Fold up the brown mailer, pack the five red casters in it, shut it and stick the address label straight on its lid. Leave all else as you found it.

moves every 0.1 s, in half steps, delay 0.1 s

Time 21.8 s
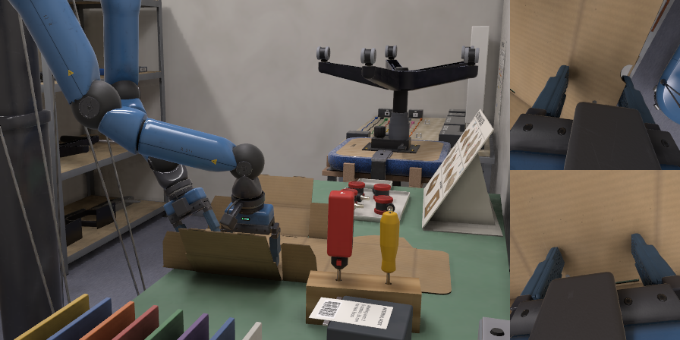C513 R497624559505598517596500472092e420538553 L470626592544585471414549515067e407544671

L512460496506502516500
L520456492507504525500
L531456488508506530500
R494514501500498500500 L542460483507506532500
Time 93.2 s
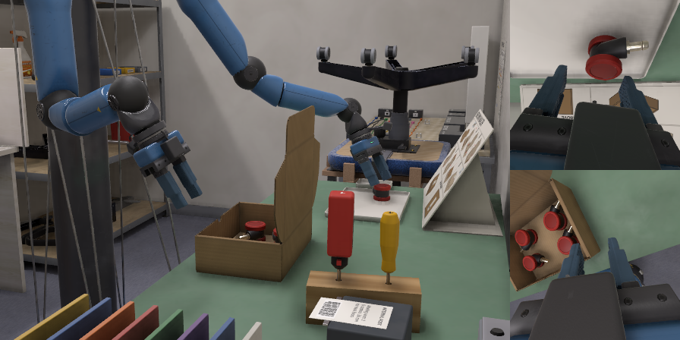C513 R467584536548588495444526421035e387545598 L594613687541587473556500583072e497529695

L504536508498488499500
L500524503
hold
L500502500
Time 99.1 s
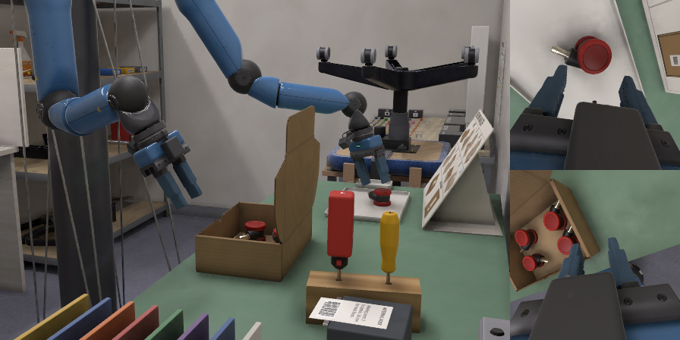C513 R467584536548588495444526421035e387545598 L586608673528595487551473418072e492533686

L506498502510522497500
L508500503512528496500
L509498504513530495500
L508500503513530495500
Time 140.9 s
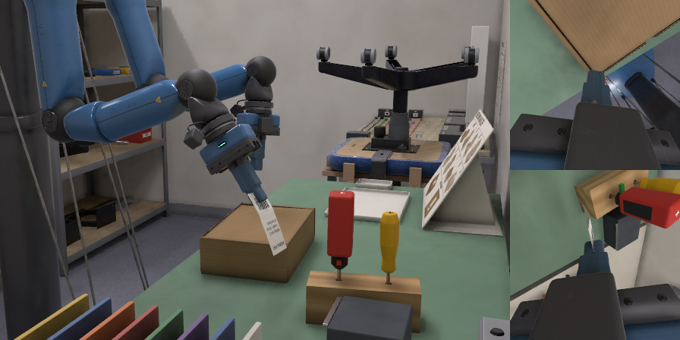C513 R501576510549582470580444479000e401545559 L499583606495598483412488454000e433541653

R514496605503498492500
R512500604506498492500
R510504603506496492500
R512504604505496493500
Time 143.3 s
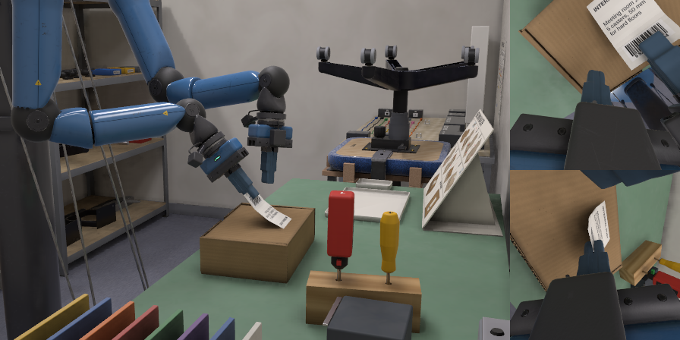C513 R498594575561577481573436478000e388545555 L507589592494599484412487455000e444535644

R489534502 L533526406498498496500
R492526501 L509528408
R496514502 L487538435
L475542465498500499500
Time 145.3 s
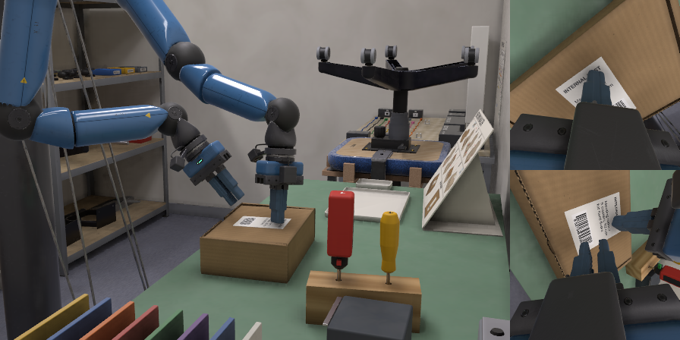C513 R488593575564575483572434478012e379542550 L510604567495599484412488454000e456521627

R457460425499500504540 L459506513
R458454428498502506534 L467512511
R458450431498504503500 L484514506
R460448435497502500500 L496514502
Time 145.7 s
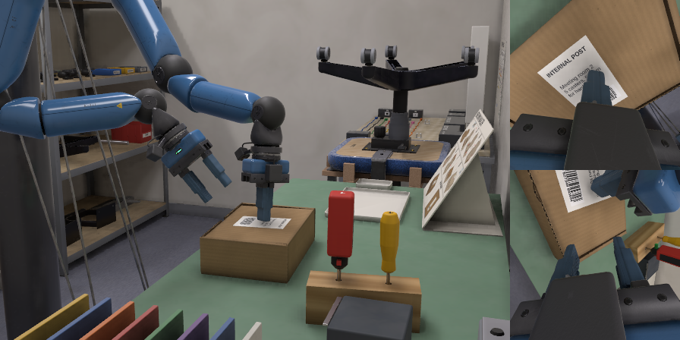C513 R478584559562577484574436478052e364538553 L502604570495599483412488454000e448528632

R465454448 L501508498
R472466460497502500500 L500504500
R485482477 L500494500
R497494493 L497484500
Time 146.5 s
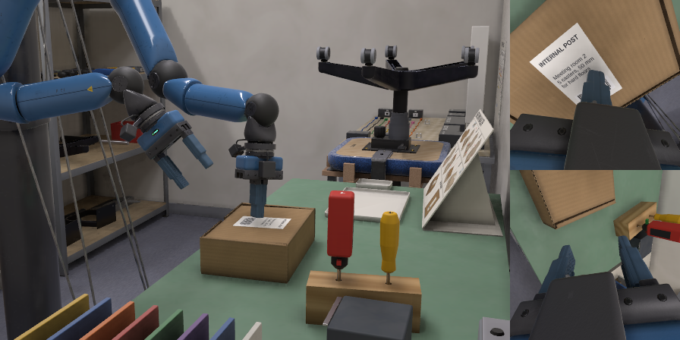C513 R470574547562577482573436478060e354533563 L499602571495599483412488454000e443532635

L475514507
L488522504
L494520501
L498514499
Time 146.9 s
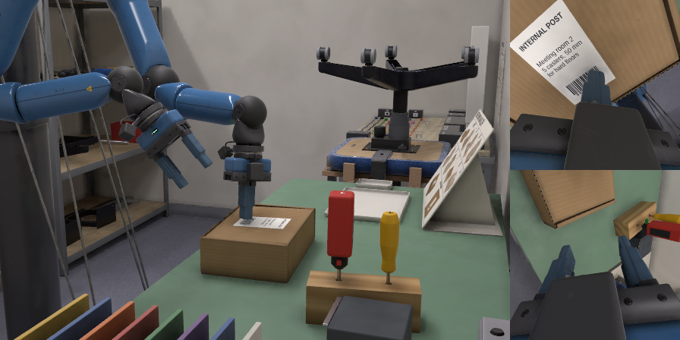C513 R469573547562577482573436478060e354533563 L493605573495599484412488454000e439535637

hold
L500500500
L500480503
L499456512499500502540
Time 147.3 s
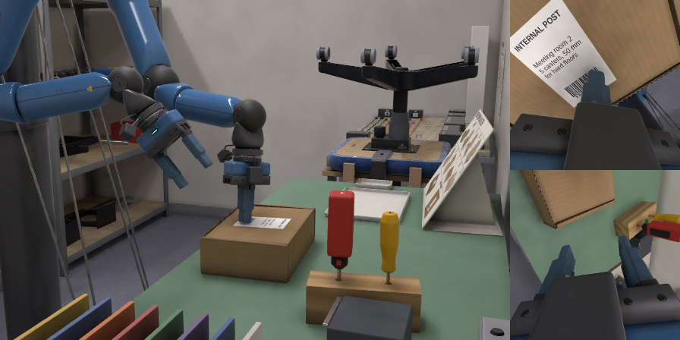C513 R469574547562576482573436478060e354533563 L493605573495599483412488454000e439534637

L497448542499500502540
L494452574500500500540
L493456589500500500540
L493460593502500501540
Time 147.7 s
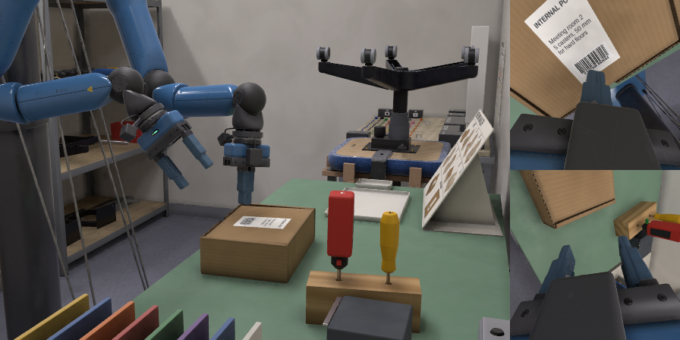C513 R470574547562577482573436478060e354533563 L492594584495598483412488454013e433539647

L494464594502500501540
L497466591
L497470576
L496476558
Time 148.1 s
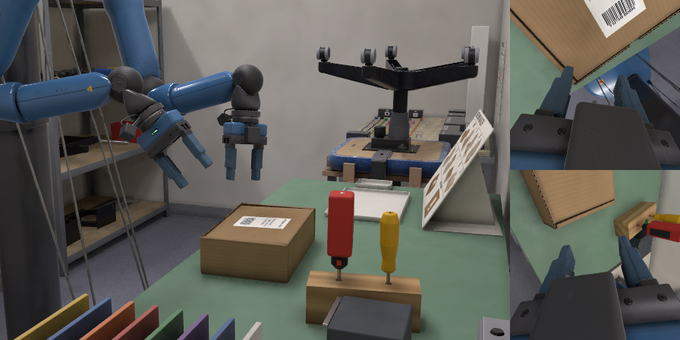C513 R470574547562577482573436478060e354533563 L491586604495598483412488454060e427543656

L497488532
L499498512
hold
L500500500
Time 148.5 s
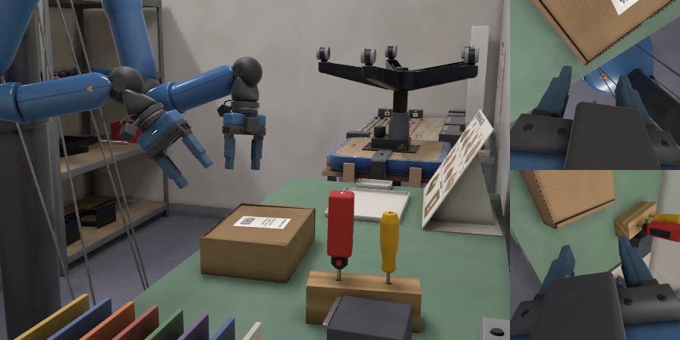C513 R469574547562577482573436478060e354533563 L491584610495598483412487454060e426543658

hold
hold
hold
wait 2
L501500498
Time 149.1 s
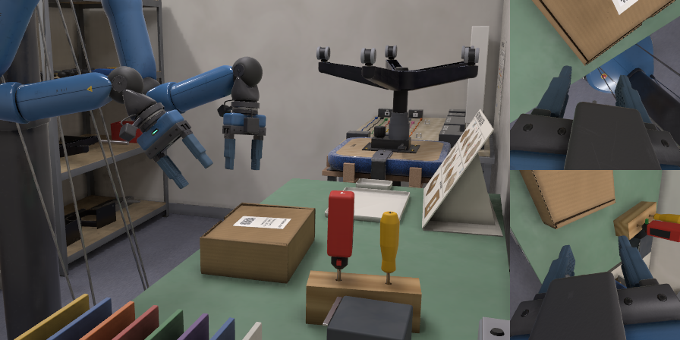C513 R470574547562577482573436478060e354533563 L491584610495598483412488454060e426543657

hold
hold
hold
hold
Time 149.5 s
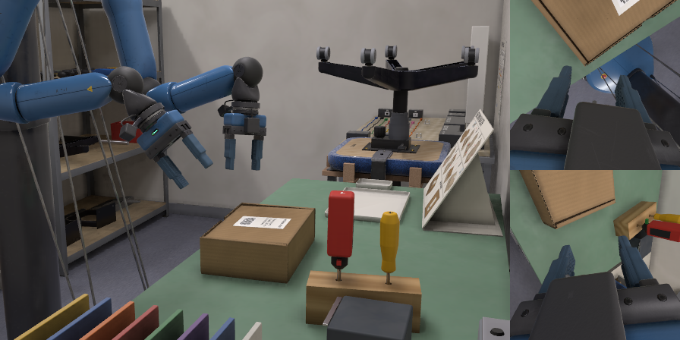C513 R470574547562577482573436478060e354533563 L491584610495598483412488454060e426543657

hold
hold
hold
hold
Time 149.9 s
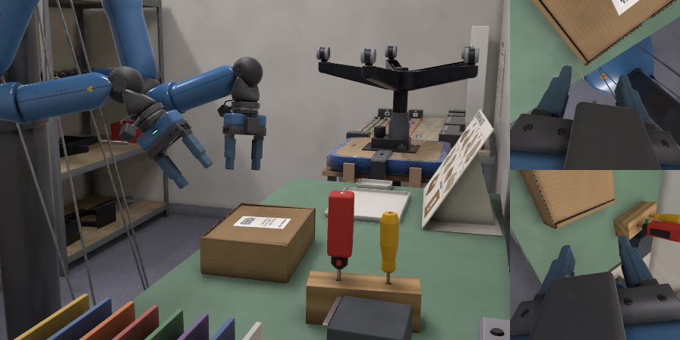C513 R470574547562577482573436478060e354533563 L491584610495598483412488454060e426543657

hold
hold
hold
hold
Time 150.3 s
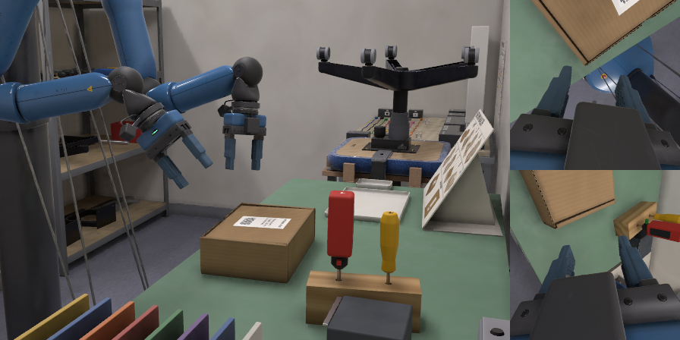C513 R470574547562577482573436478060e354533563 L491584610495598483412488454060e426543657

done
